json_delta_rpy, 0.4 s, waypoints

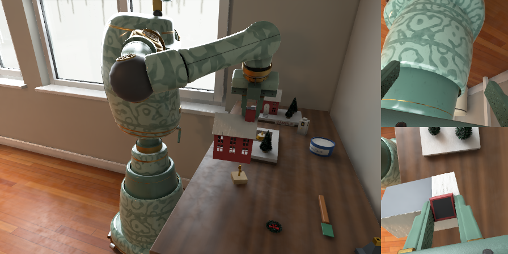R 395 -365 1080, 6 36 -93, 99 -16 0, 26. L 44 292 626, -1 -58 -82, 100 0 -1, 110. Base. Camera 275 -1024 1323, -7 91 -41, 100 8 1

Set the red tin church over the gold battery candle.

{"right": {"position": {"x": 0.9, "y": -0.1, "z": 0.8}, "rotation": {"roll": 0.0, "pitch": 0.1, "yaw": 0.0}, "grip": 0.18}, "left": {"position": {"x": 0.4, "y": 0.1, "z": -0.1}, "rotation": {"roll": 0.0, "pitch": 0.0, "yaw": 0.7}}, "base": {"forward": 54.6, "left": -11.0, "turn_left": -0.2}}
